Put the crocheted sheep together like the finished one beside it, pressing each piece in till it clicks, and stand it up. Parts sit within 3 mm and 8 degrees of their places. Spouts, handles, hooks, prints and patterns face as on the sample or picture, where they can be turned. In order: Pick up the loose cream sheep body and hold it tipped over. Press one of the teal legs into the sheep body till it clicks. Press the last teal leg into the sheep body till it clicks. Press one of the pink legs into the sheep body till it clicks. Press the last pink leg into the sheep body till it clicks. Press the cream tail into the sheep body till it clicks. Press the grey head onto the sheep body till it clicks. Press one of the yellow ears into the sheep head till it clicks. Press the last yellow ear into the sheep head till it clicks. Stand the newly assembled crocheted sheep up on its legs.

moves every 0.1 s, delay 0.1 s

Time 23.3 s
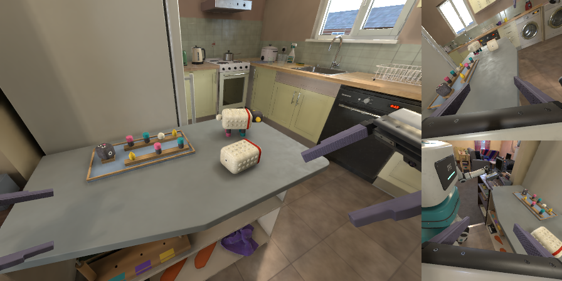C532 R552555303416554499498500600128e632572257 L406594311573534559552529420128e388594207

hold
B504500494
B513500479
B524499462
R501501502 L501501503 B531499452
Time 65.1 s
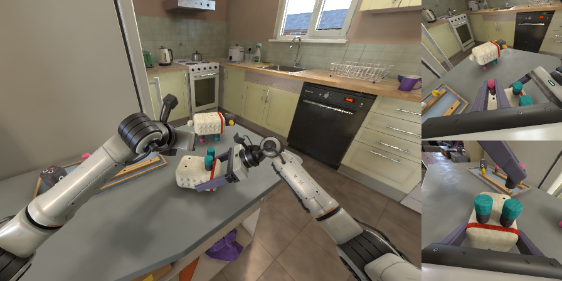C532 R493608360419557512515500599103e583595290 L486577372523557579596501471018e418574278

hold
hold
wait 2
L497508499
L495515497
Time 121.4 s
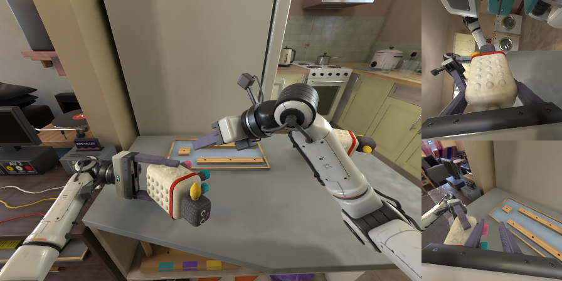C532 R498567352439561550574522563042e586580300 L481586331599504483492596475103e420591267

R535512541505506497500 L515499491498505498500
R535514541505506497500e515504490 L507499495490503501500
R536514541504506498500e512504491 L502499499480501504500
R535515540504505498500 L499500501468500508500
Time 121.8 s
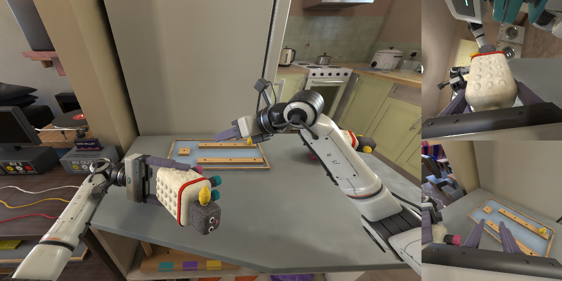C532 R513572371446560559580515558042e594580296 L487586327597500476491593465103e424592268

R535516540505505497500 L499500500459500510500
R534517539505505497500 L500500500456500511500e499500499
R534518539504506498500 L500500500455500511500
R533520538504506498500 L500499500454500511500
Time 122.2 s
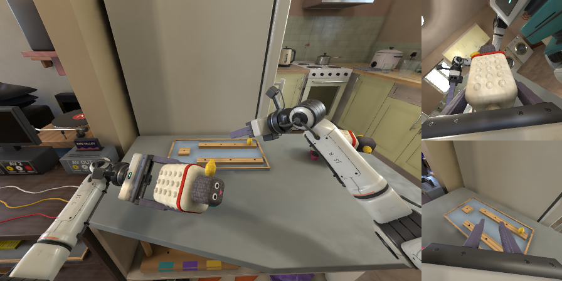C532 R529580388453558566585508553042e598581293 L487586327597500476480553418103e423591268

R533522537504505497500 L500499500454500511500
R531523535504505497500 L500500500455500511500
R528522532504505498500 L500500500455500511500
R520517524503503499500 L500500500455500511500
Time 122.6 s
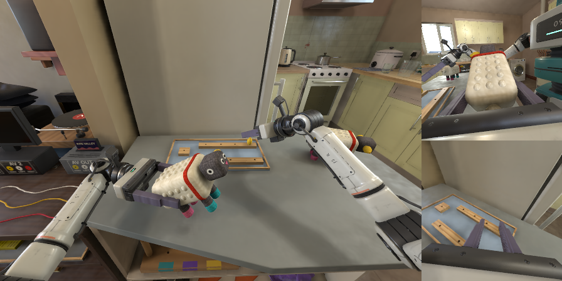C532 R543589405460556573589502546042e599581293 L487586327597500476477484404103e421590268

R512510514502502499500 L500499500455500511500
R505504507 L499499500454500511500
R502502503 L499500500454500511500
L500500500455500511500
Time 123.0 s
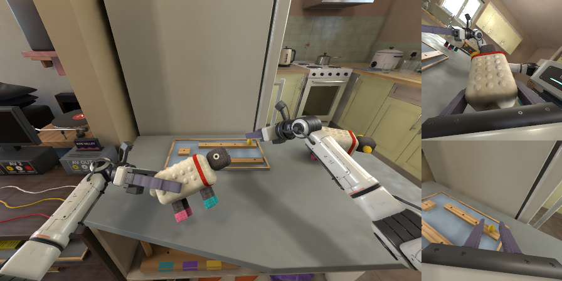C532 R548594410463554575590500544042e598581293 L487586327597500476485423438103e419589268

L500500499457500511500
R500500500 L500500499466500509500
L500499500477500505500e501500500
L500499500487500503500
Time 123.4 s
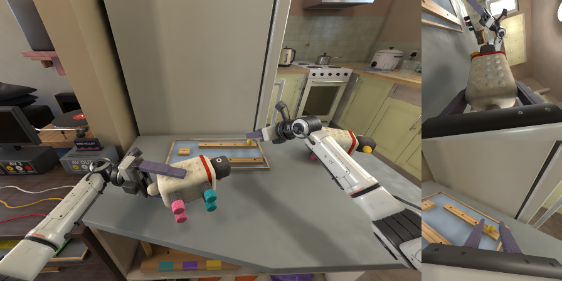C532 R548594411463554575590500544042e598581293 L487586327597500477498400491103e416588268

L501500500494500501500
L500500500498500500500
hold
L500500500500500500500
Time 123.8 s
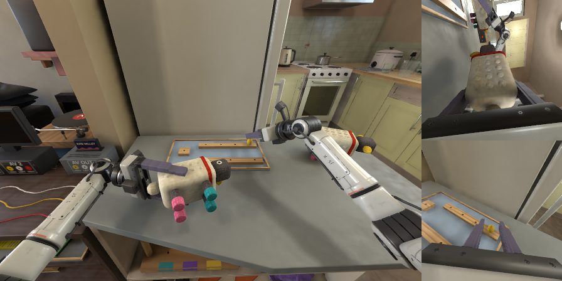C532 R548594411463554575590500544042e598581293 L487586327597500476500400500103e417588268

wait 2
R499506503
R497513507 L500499500
R496517509
R497517508
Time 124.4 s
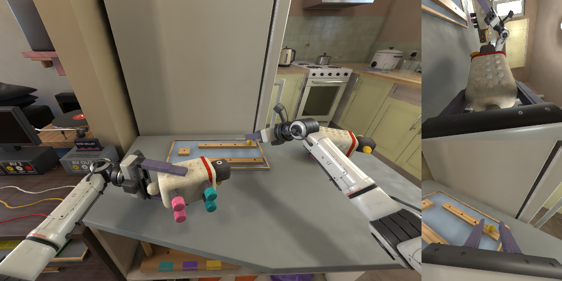C532 R547597412463554575590500544042e597582294 L487586327597500476500400500103e417588268

R497516506
R498513504
R499507502
hold
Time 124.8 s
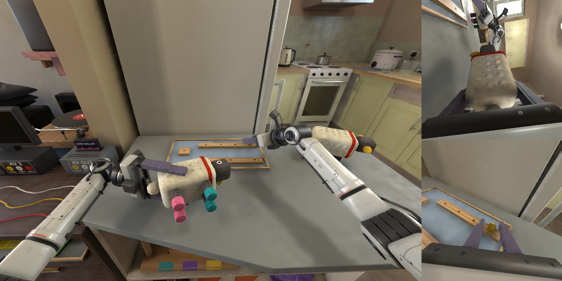C532 R546604415463554575590500544042e594583294 L487586327597500477500400500103e417588268

R500500500
hold
R500500500500500500460
R500500500500500500460
R500500500500500500460
hold
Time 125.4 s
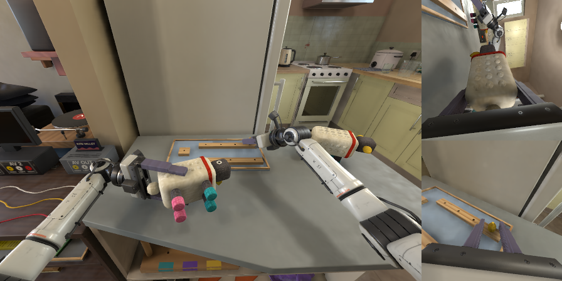C532 R546604415463554575590500544034e593583294 L487586327597500476500400500103e417588268

R500500500500500500477
hold
hold
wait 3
R500491500
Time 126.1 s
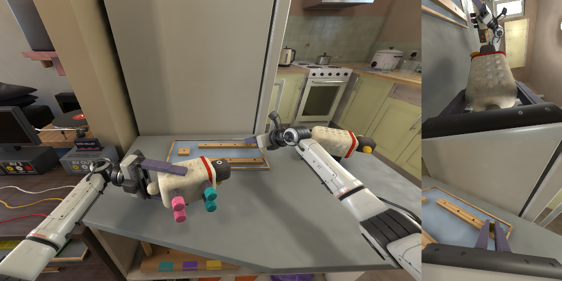C532 R546604415463554575590500544014e593583294 L487586327597500476500400500103e417588268

R499483499
R495478491
R489477482
R483478472e506507492
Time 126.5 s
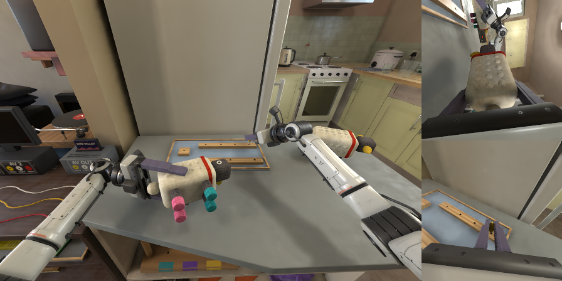C532 R545598414463554575590500544014e595582295 L487586327597500476500400500103e417588268

R478481464
R476484461
R476484460
R476484460
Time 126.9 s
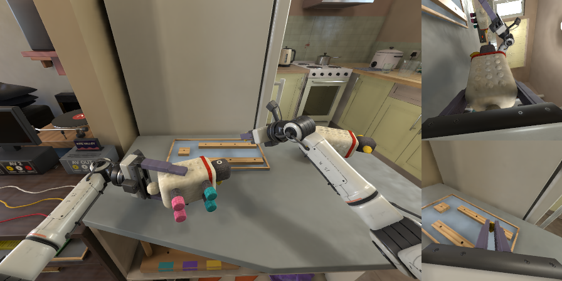C532 R536589399463554576590500544014e597585291 L487585327597500476500400500103e417588268

R475483460
R475484460
R475484461
R475483461
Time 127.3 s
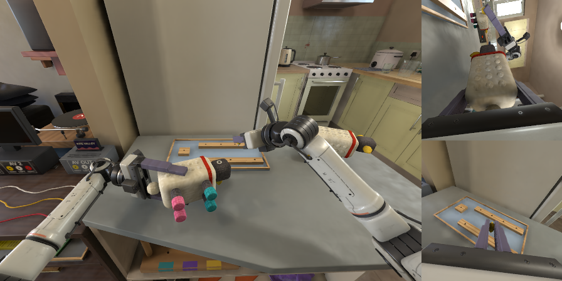C532 R526581381463554576590500544014e598587289 L487585327597500476500400500103e417588268

R475483460
R476483460
R476483461
R477484464e482492515
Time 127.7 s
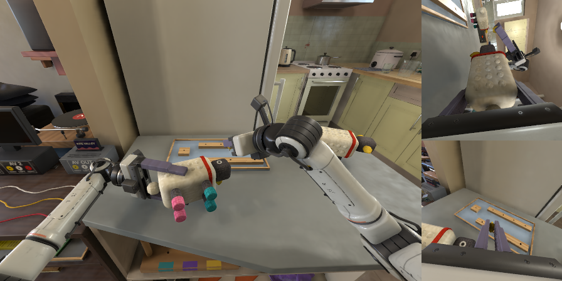C532 R514573361463554576590500544014e590587293 L487585327597500476500400500103e417588268

R479486467e491482517
R485490476e497480514
R492494486e498486509
R495498493e500491506
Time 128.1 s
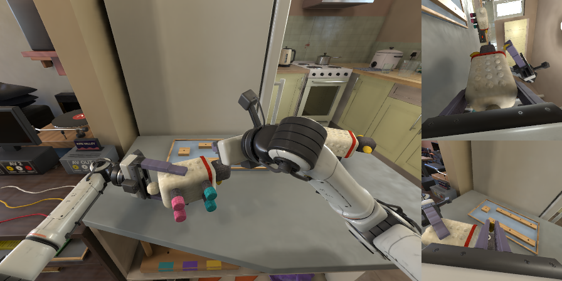C532 R507568350463554576590500544014e588581298 L487586327597500476500400500103e417588268

R497499496e503492504
Re504492502
Re505493501
Re506494501
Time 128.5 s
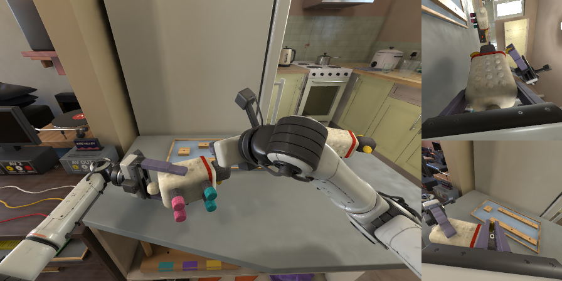C532 R505567347463554575590500544014e588578300 L487586327597500477500400500103e417588268

Re505494501
hold
hold
hold
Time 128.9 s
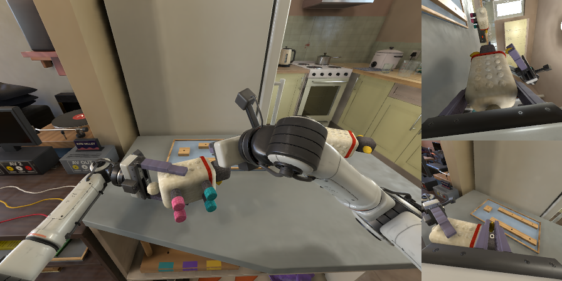C532 R505567347463554575590500544014e590575301 L487586327597500476500400500103e417588268

R503506501
R506512502
R505513501
R502511500
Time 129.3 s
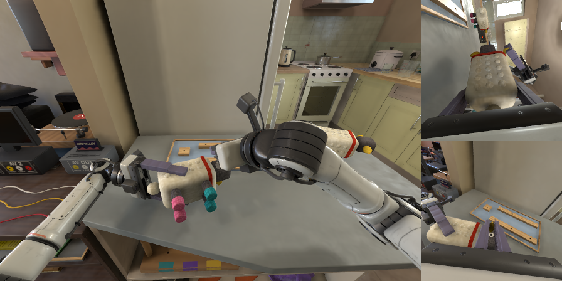C532 R507570348463554575590500544014e593577299 L487586327597500476500400500103e417588268

R500511500
R500510500
R500511500
R500511500
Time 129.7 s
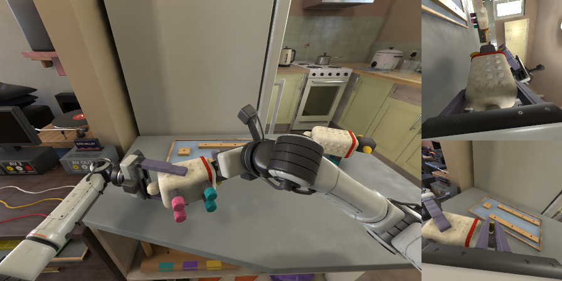C532 R507575348463554575590500544014e595580296 L487586327597500476500400500103e417588268

R500513500
R500513499
R500511499
hold
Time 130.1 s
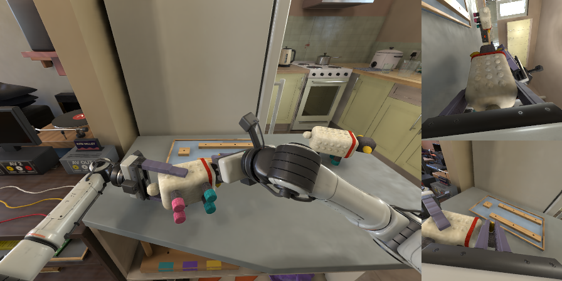C532 R507578348462553576590502544014e597581294 L487587327597503477503400501103e416587268

hold
hold
R499498500
R499490500
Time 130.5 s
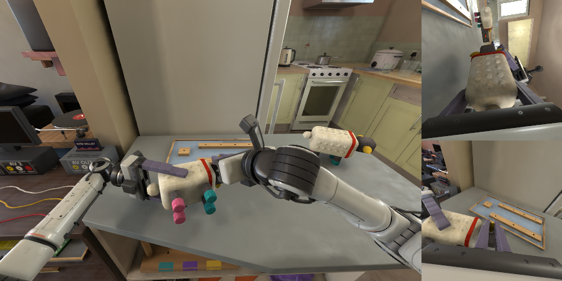C532 R507578348462553576590502544014e597582294 L487587327597503476504400502103e416587268

R499491500
R500496499
R500498500
hold
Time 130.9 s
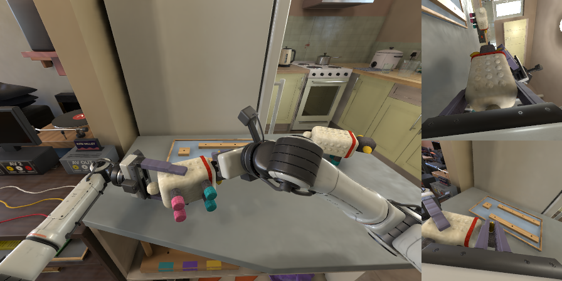C532 R507575348463554575590500544014e595579296 L487585327597499476499400500103e417588268

hold
R499499500500500500520
hold
hold
hold
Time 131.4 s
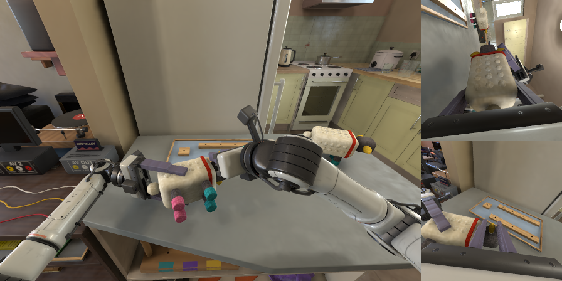C532 R507574348463554575590500544034e595579296 L487586327597500476500400500103e417588268

hold
hold
R502493496 L500500500503500501500
R504485493 L499501501507500503500
R506480489 L498501502511499505500
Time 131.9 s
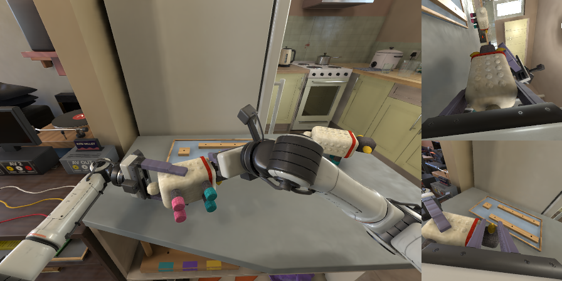C532 R507573347463554575590500544034e594579297 L487586327597501477501400498103e417588268

R507478485e503480509 L498502502514499506500
R507482486e509475508 L498502502516499507500
R506489489e510478505 L498502502517499507500
R503495494e506488502 L498503502517500507500
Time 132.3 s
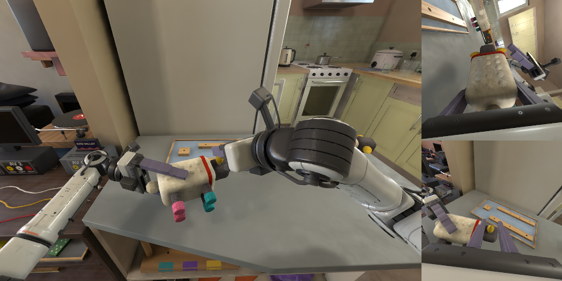C532 R510564342463554576590500544034e596571300 L486587328597515479510403478103e413586268

L497502503517500507500
L497502504517499507500
L497502504517499507500
L497502503516499507500
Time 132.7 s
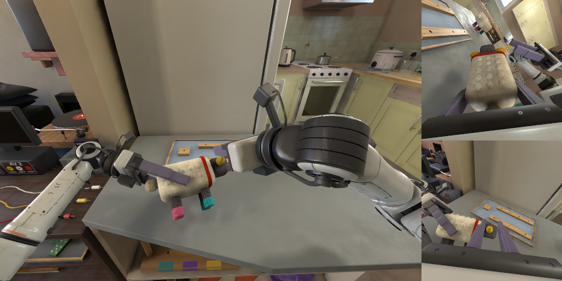C532 R511563340463554575590500544034e597568301 L485588330594531486521414454103e409584267

L497501504516499507500
L497501504517499506500
L497501504517500507500
L497501504516500507500
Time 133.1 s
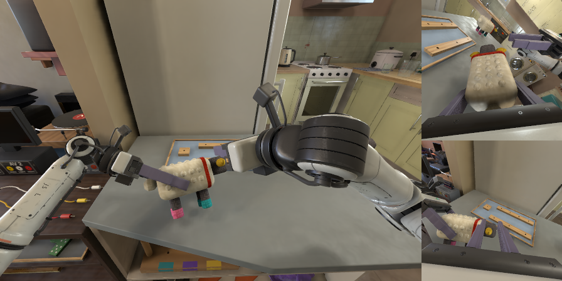C532 R511563340463554575590500544034e597568301 L484589331590543497531431434103e405584264

L497501504516499507500
L497501504517499507500
L497500504517499507500
L497500504516500507500e495504492
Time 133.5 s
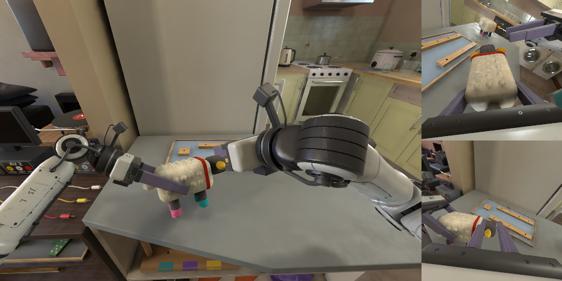C532 R511563340463554575590500544034e597568301 L483589333584553511539455420103e402584261

L497500504516500507500
L497500505517499506500
L496500505517499506500
L497502504514500506500
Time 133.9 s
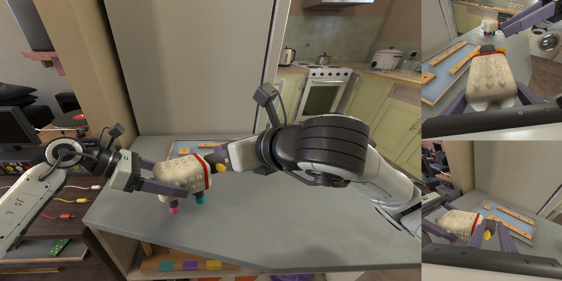C532 R511563340463554575590500544034e597568301 L481589335578557526543481412103e399585258

L498506503511500505500
L499513502507500503500
L499517500
L500515500
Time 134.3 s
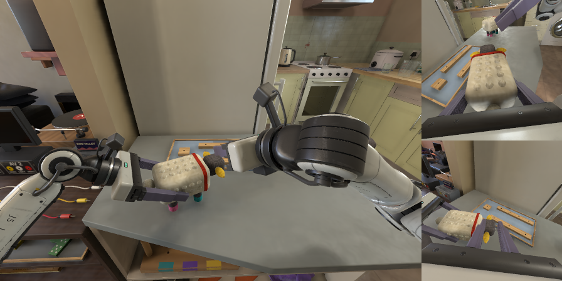C532 R511563340463554575590500544034e597568301 L480592337573558536544500410103e397587254

L500510500
hold
hold
hold
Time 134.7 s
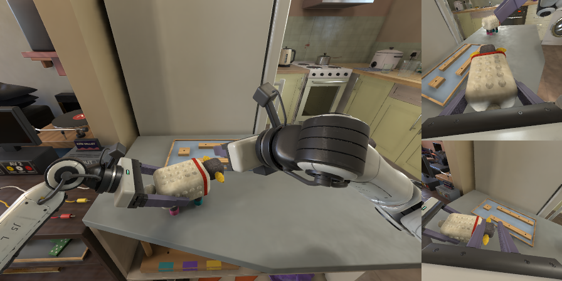C532 R511563340463554575590500544034e597568301 L480596337574556537544500410103e397589252

L500503500499500501526
L500502500
hold
hold
hold
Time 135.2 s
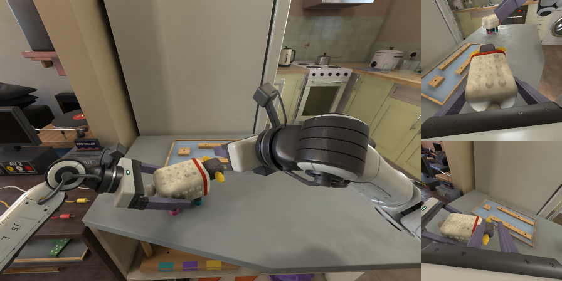C532 R511563340463554575590500544034e597568301 L480597337574557536544500410127e397589252

hold
hold
hold
L495494497
L489488494
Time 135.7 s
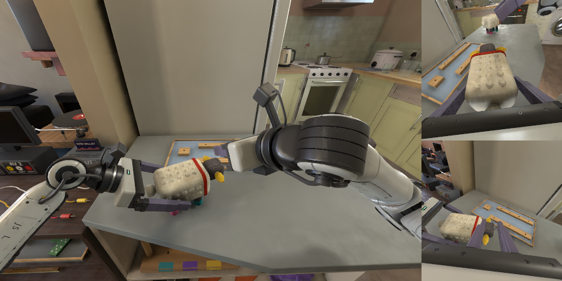C532 R511563340463554575590500544034e597568301 L480597337573557536544500410128e397588252

R500500500 L483481491
L478475489
L475471488
L475469488500500500500
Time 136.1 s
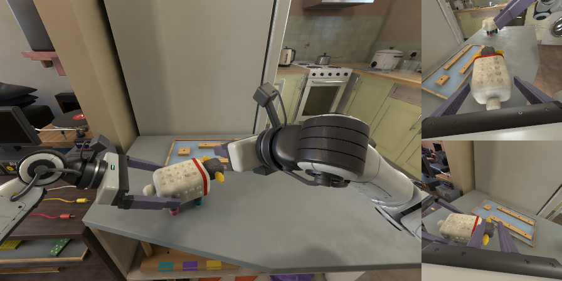C532 R511563340463554575590500544034e597568301 L473589333573557536544500410128e392585250

L476470489
L479473489
L485480492
L491487496
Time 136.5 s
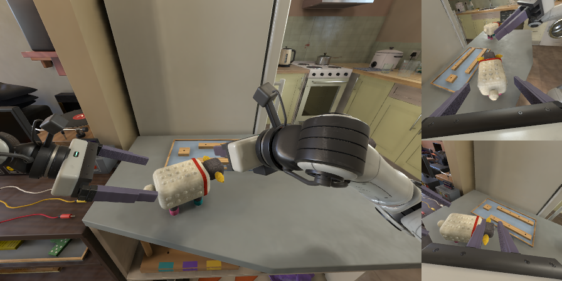C532 R511563341463554575590500544034e597568301 L463576328573557537545500411128e386578247

L496495498
L498498500
hold
hold
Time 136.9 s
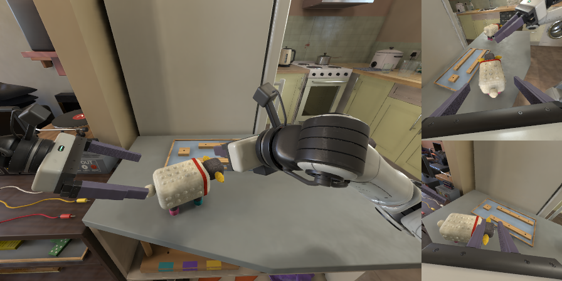C532 R511563341463554575590500544034e597568301 L460572326573557536544500410128e384576246

hold
hold
hold
hold
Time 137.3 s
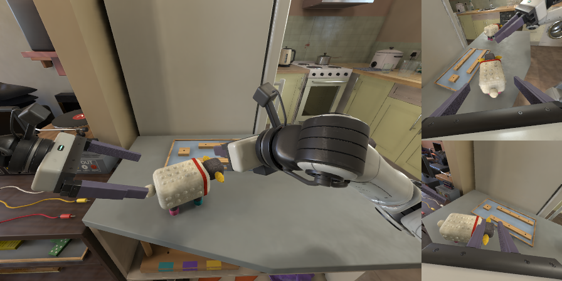C532 R511563341463554575590500544034e597568301 L460572327573557536544500410128e384576246

hold
hold
hold
hold
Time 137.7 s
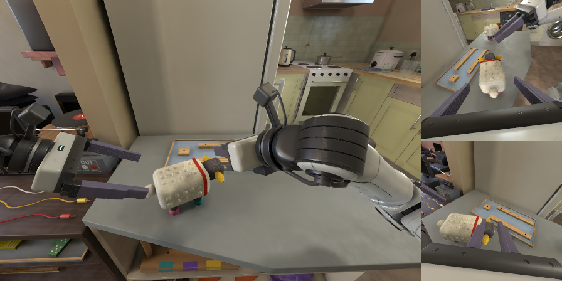C532 R511563341463554575590500544034e597568301 L460572327573557536544500410128e384576246

done
